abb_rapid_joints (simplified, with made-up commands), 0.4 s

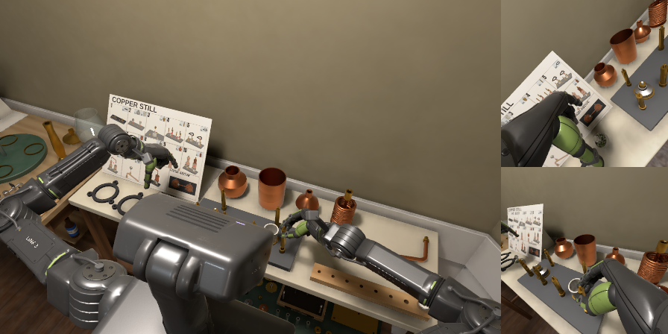R joints 86 50 -96 117 -117 30 -97, 457 -19 122, -16 68 -72, 97 23 0, 7, tips 15 35 124, 24 58 125, 6 57 125, -10 43 56, -22 42 51. L joints 66 81 -52 104 85 -68 8, 474 400 169, 0 0 -100, -97 26 0, 72, tips 15 12 123, 15 -105 124, 6 -44 75, -10 -40 66, -21 -39 60. Torso joints 410. Base. Camera -141 -159 909, 69 29 -67, 39 -92 1
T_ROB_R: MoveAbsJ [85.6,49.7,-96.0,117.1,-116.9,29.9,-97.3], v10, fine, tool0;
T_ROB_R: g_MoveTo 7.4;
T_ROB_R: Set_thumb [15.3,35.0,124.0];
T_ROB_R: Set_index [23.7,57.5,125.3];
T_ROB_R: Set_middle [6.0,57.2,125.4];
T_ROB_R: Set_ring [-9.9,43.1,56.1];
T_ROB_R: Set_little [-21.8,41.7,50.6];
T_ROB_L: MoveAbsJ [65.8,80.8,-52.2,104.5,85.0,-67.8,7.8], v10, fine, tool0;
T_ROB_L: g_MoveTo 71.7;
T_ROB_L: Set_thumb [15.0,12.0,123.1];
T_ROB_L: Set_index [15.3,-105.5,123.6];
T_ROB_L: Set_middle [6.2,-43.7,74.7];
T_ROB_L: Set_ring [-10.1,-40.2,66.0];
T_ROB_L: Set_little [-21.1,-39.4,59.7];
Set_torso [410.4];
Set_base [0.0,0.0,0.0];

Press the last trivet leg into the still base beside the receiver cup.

T_ROB_R: MoveAbsJ [85.2,49.7,-95.9,117.0,-117.5,29.8,-97.0], v10, fine, tool0;
T_ROB_R: g_MoveTo 0.0;
T_ROB_R: Set_thumb [16.3,48.5,119.2];
T_ROB_R: Set_index [22.4,51.7,123.1];
T_ROB_R: Set_middle [5.7,49.4,121.6];
T_ROB_R: Set_ring [-10.0,43.3,56.0];
T_ROB_R: Set_little [-21.1,40.8,51.0];
T_ROB_L: MoveAbsJ [57.0,86.9,-54.4,91.1,104.9,-59.3,-28.8], v300, fine, tool0;
T_ROB_L: g_MoveTo 71.4;
T_ROB_L: Set_thumb [15.0,11.9,123.0];
T_ROB_L: Set_index [15.2,-105.7,123.5];
T_ROB_L: Set_middle [6.2,-43.7,74.6];
T_ROB_L: Set_ring [-10.2,-40.3,65.2];
T_ROB_L: Set_little [-20.7,-39.4,59.9];
